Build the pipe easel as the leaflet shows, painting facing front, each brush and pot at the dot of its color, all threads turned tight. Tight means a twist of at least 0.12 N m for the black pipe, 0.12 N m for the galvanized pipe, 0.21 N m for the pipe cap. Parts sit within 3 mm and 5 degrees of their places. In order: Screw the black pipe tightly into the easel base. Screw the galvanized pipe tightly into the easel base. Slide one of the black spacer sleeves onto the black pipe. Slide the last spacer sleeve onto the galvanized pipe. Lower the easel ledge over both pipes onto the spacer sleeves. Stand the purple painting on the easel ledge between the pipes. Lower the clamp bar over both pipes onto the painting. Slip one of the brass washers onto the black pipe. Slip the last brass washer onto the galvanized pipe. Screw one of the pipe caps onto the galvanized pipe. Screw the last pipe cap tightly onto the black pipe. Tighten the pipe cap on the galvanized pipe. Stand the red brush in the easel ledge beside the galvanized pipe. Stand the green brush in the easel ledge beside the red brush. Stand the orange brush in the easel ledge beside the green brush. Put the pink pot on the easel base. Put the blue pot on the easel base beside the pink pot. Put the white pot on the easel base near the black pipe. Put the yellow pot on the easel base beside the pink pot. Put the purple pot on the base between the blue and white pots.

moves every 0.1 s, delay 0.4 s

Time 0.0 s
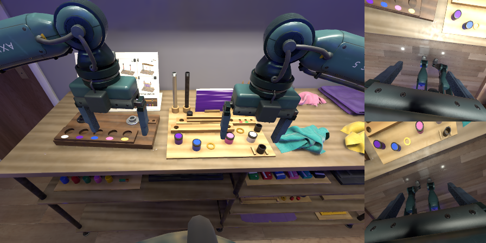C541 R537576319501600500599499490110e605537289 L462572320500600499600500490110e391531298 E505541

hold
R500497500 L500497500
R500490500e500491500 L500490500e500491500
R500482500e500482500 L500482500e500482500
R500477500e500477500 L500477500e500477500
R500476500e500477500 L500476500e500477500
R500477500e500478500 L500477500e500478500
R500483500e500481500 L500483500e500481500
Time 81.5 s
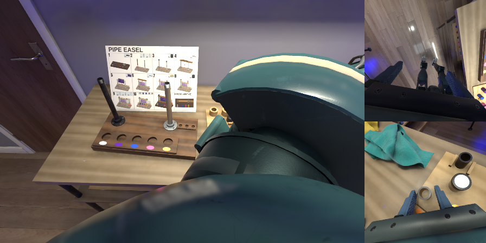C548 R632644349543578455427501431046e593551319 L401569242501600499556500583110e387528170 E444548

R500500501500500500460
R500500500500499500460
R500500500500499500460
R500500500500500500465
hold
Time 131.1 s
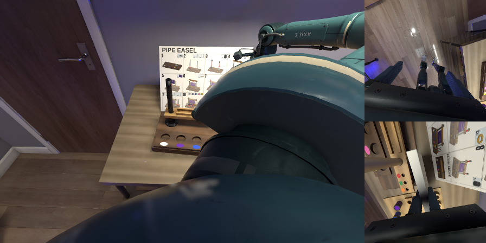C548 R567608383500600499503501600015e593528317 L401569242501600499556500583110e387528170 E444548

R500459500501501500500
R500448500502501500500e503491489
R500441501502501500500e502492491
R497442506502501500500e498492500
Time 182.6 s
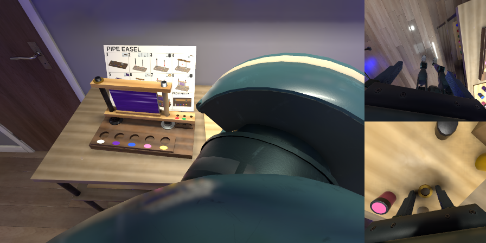C548 R608648351500600500573500568050e600536302 L401569242501600499556500583110e387528170 E444548

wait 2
R499488501500499500500e501494494
R495476503500496500500e501487492
R482469510500488500500
R467466519500480500500
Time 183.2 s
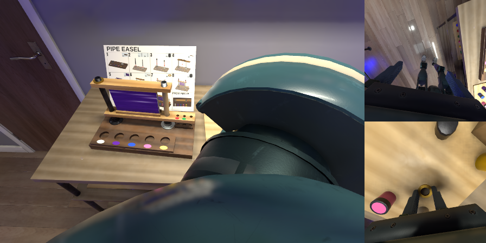C548 R608648351500600500573500568032e600536302 L401569242501600499556500583110e387528170 E444548

R456466525500474500500e493481511
R453469528500470500500e493489514
R451471529500466500500e493494516
R451473528500465501500e493498518
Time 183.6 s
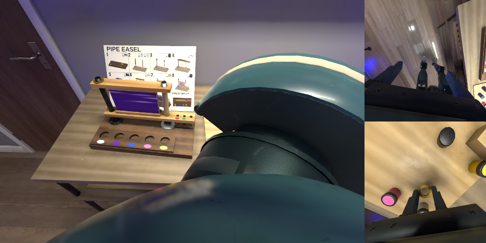C548 R604640353500600500567500574032e600530300 L401569242500600499556500583110e387528170 E444548

R450473527500464501500e492501521
R449473524500464500500e491502522
R447473520500466500500e491504521
R446473516500468500500e490506522
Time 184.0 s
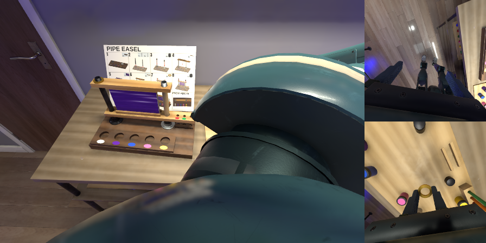C548 R584625365501600500528500596032e597524306 L401569242500600499556500583110e387528170 E444548

R445472512500470500500e489507523
R445473508500475501500e487509524
R443473504500483501500e485509525
R442474500500491500500e483512527
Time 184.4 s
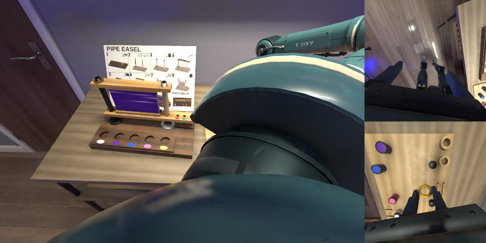C548 R561613375500600500475500597032e593524315 L401569242500600499556500583110e387528170 E444548

R443474496500496500500e480514528
R443474493e475516530
R444475490e471519531
R444476489
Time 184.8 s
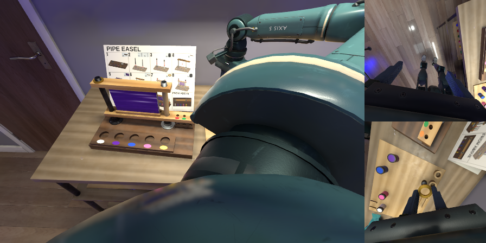C548 R536600379500600500441500581032e587528326 L401569242500600499556500583110e387528170 E444548

R445479489
R448482489
R455487491
R464493493
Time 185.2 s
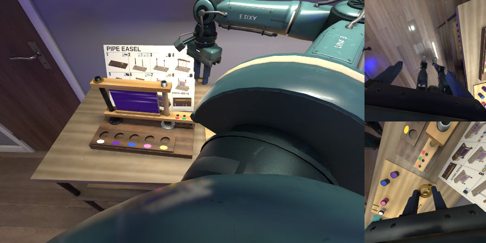C548 R511589376500600500438500578032e577535339 L401569242500600499556500583110e387527170 E444548

R476500495
R487505497
R495505499
hold
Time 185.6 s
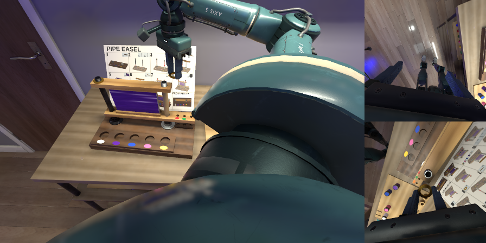C548 R489581372500600500438500579032e560543351 L401569242500600499556500583110e387528170 E444548

R500500500
hold
hold
hold
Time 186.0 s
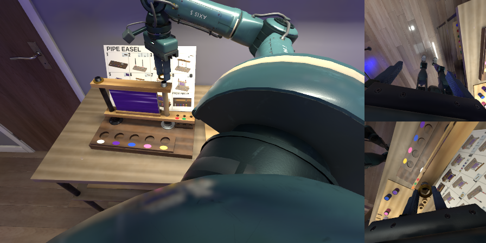C548 R481582370500600500438500579032e553546354 L401569242500600499556500583110e387528170 E444548

hold
R500501500
R500503500
R500505499
R500505499
R500505499
R500505500
R500505500
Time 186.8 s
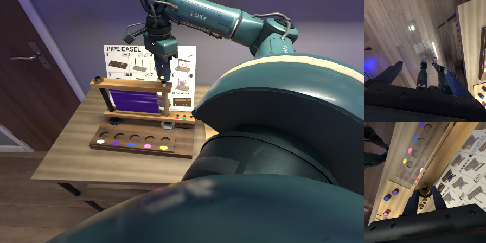C548 R481582370500600500438500579032e553546353 L401569242501600499556500583110e387528170 E444548

R500505500
R500505500
R501505500
R501505500
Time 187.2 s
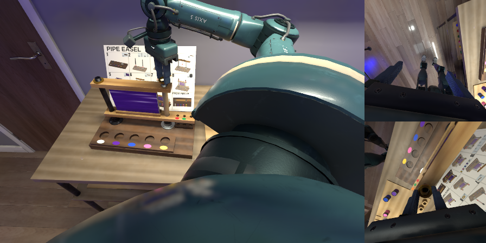C548 R481585370500600500438500579032e554546353 L401569242501600499556500583110e387528170 E444548

R500505500
R500505500
R500505500
R500504500
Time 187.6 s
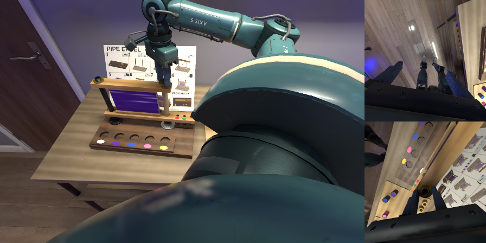C548 R482587370500600500438500579032e554546353 L401569242501600499556500583110e387528170 E444548

hold
hold
R500500500500500500516
hold
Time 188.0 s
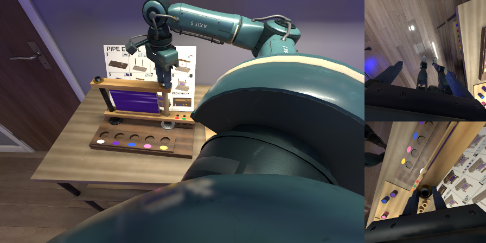C548 R482589370500600500438500579032e555547353 L401569242501600499556500583110e387528170 E444548

hold
hold
hold
hold
R500489500
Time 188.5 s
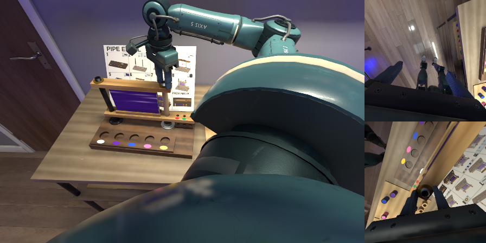C548 R482589370500600500438500579044e555547353 L401569242501600499556500583110e387528170 E444548

R503478501
R517474503500500500497
R533475506
R548483508
R557492510
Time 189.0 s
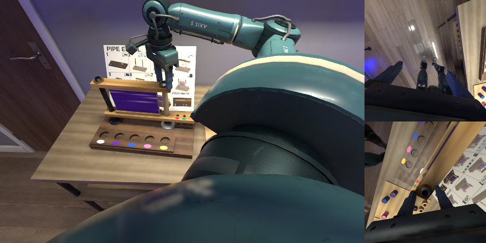C548 R482588370500600500438500579048e555546353 L401569242501600499556500583110e387528170 E444548

R559497511
R559499511e540484466
R558505510500496500500e533485466
R558512510500490500500e529487466
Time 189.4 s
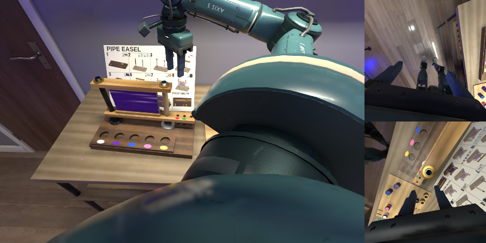C548 R495578372499600500438500579045e565541348 L401569242501600499556500583110e387528170 E444548

R554522509500481499500
R548533509500473499500
R539544507500467500500
R530551506500464500500
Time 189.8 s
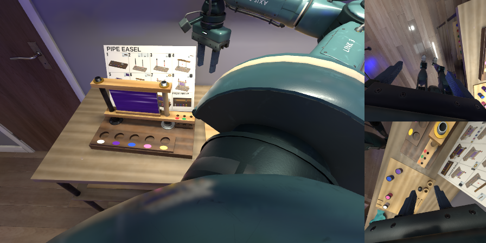C548 R521578377499600500436499577045e583533333 L401569242501600499556500583110e387528170 E444548

R522554504501463500500
R516556503501464500500e498508505
R511555502500468500500e495510510
R507551502500473500500e492510514
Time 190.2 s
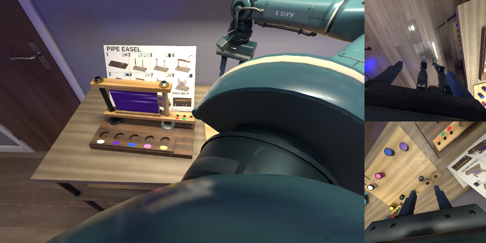C548 R542592381499600499412500548045e590530323 L401569242501600499556500583110e387528170 E444548

R503541501501482500500
R501532500501489500500
R501523499
R501517500500499500500
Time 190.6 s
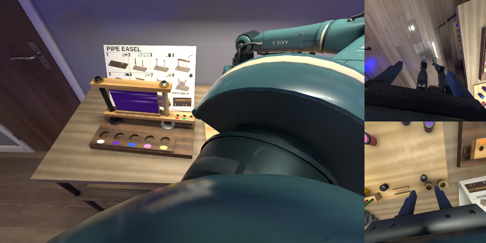C548 R550617382500600499400500497045e589532325 L401569242501600499556500583110e387528170 E444548

R500510500
hold
hold
hold
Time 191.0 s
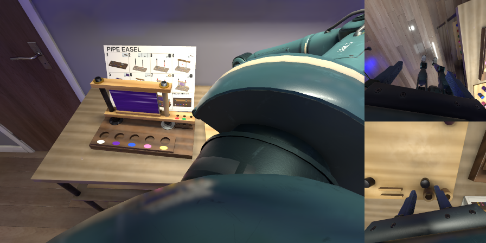C548 R551632382500600500403500478045e586535330 L401570242501600499556500583110e387528170 E444548

hold
hold
hold
R500509500
R500518500501499499500
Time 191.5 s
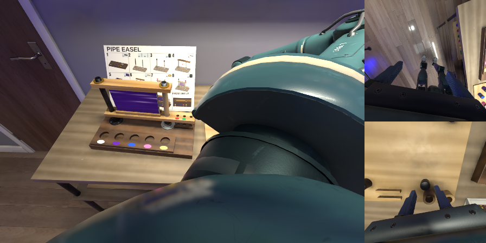C548 R551635382500600500403500477045e585536331 L401570242501600499556500583110e387528170 E444548

R500523500
R500524500500500500500
R500519501
R500512501
hold
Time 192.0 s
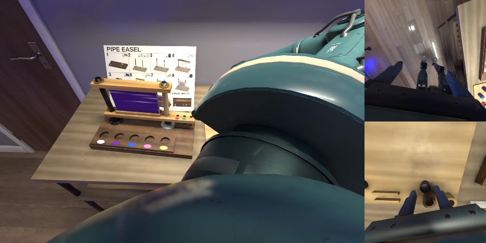C548 R551640382501600500403501477045e584536333 L401570242501600499556500583110e387528170 E444548

hold
hold
R500500500500500500460
R500501500500500500460
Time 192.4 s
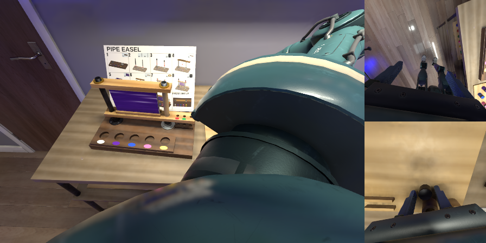C548 R551647383501600500403501477045e580539337 L401570242501600499556500583110e387528170 E444548

R500500500500500500461
hold
hold
hold
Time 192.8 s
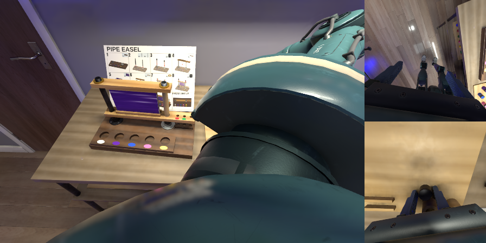C548 R551647383501600500403501477035e580539337 L401570242501600499556500583110e387528170 E444548

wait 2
R500489500500498500500
R497478501500493500500e511498489
R487468506500479500500
R477463511500465500500
R473465513500458499500
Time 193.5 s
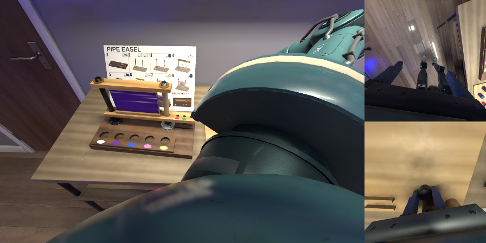C548 R551647382501600500403501476031e580539337 L401570242501600499556500583110e387528170 E444548

R471469514499456500500
R471472514499455500500
R472474513500455500500
R472476512500455500500e490507510
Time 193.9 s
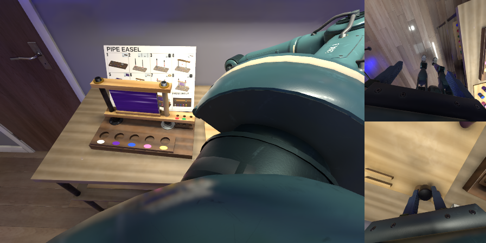C548 R544632386501600501419501441031e583537333 L401570242501600499556500583110e387528170 E444548

R473477510500455500500e489508510
R473476508500455500500
R474476505499455500500
R475477502499455500500
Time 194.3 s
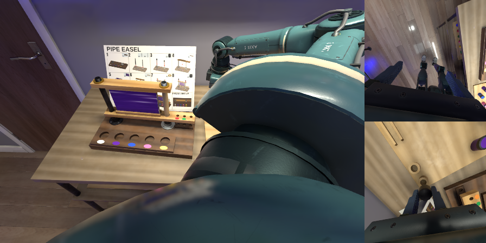C548 R532620392501600500474501403031e579538337 L401570242500600499556500583110e387528170 E444548

R475477499500455500500
R475477496500455500500
R475476493500455500500
R475476491499455500500
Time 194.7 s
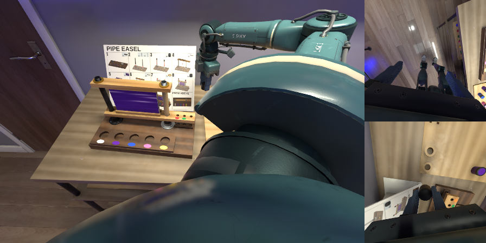C548 R520609395501600500542500409031e574540342 L401569242500600499556500583110e387527170 E444548

R476477489499456500500
R476477485500455500500
R477477482500455500500
R477476480499455500500
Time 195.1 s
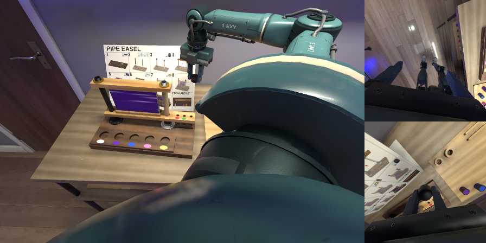C548 R509598392500600501590500456031e569541345 L401569242500600499556500583110e387527170 E444548

R475476478499455500500
R474476475500456500500e485498508
R473477474500459500500e483495508 Le501498500
R475481476499466500500
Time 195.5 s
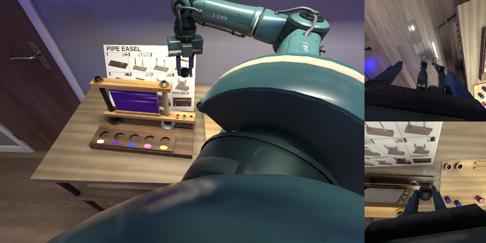C548 R498588385500600500597499523031e565542348 L401569242500600499556500583110e387527170 E444548

R478487480500474500500
R486498486500485500500
R493504492499493500500
R497504497
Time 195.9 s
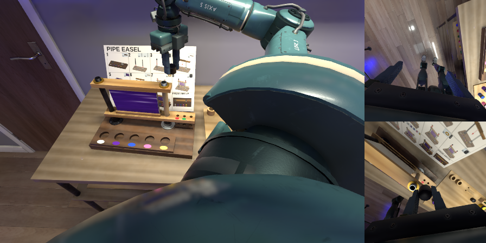C548 R487577375500600501563499577031e558541352 L401569242501600499556500583110e387527170 E444548

hold
hold
hold
hold
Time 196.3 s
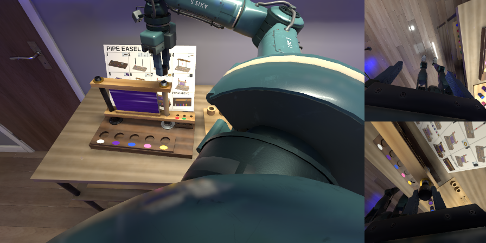C548 R482576369501600500546500589031e553540354 L401569242501600499556500583110e387527170 E444548

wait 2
R500501500
R500503500
R500505500
R500506500
R500505500
R500505501
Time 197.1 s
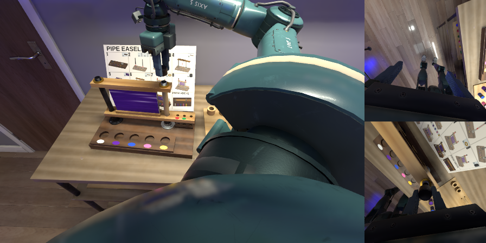C548 R481577369501600500547500589031e553540354 L401569242501600499556500583110e387527170 E444548

R500505501
R501505500
R501505500
R500505500
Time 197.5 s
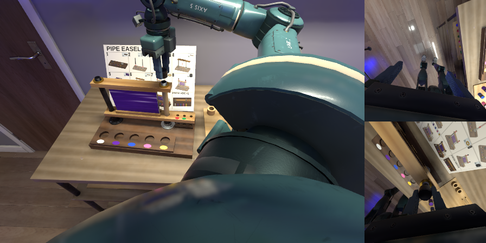C548 R481579369501600500547500589031e553541354 L401569242501600499556500583110e387527170 E444548

R499505500500500501500
R500505500
R500505500
R500505500
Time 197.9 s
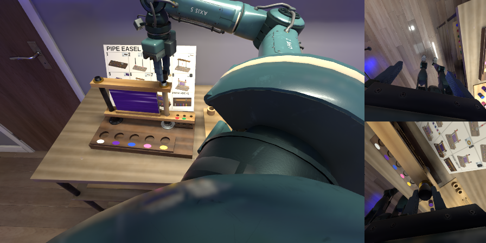C548 R482581370501600500547500588031e554541353 L401569242501600499556500583110e387527170 E444548

R500505500
R500505500
R500504500
hold
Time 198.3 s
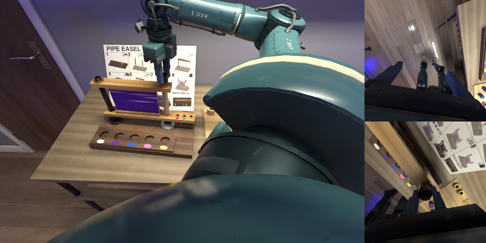C548 R482584370500600500547500588031e555542353 L401569242501600499556500583110e387527170 E444548

hold
R500501500499523500500
R500501500499546500500
R500501499499553500500
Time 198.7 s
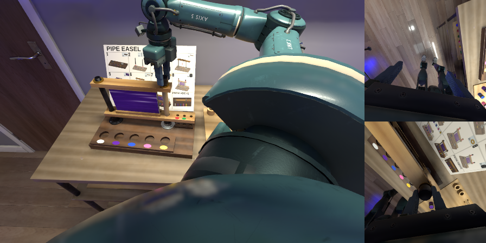C548 R481586370500600500547500589031e555542353 L401569242500600499556500583110e387527170 E444548

R500501500499554500500
R500501500499554500500
R500501500499555500500
R500501500499553500500
